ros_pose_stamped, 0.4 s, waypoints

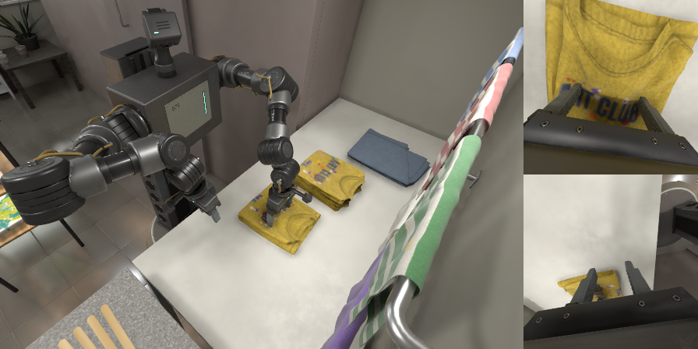R 411 -251 954, 8 20 -98, -99 15 -6, 50. L 557 -58 842, 0 -1 -100, -10 -99 1, 100. Base. Camera 788 -611 1649, -34 61 -72, 85 53 4
right_pose: {position: {x: 0.4105, y: -0.2506, z: 0.9536}, orientation: {x: -0.652, y: 0.751, z: 0.047, w: 0.097}}
right_gripper: {position: 0.0503}
left_pose: {position: {x: 0.5573, y: -0.0583, z: 0.8424}, orientation: {x: 0.999, y: -0.052, z: -0.001, w: 0.004}}
left_gripper: {position: 0.1004}
base: {forward: 0.0000, left: 0.0000, turn_left: 0.000}

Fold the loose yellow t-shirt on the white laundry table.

right_pose: {position: {x: 0.4122, y: -0.2496, z: 0.9516}, orientation: {x: -0.652, y: 0.751, z: 0.047, w: 0.097}}
left_pose: {position: {x: 0.5590, y: -0.0572, z: 0.8564}, orientation: {x: 0.999, y: -0.054, z: -0.001, w: 0.003}}
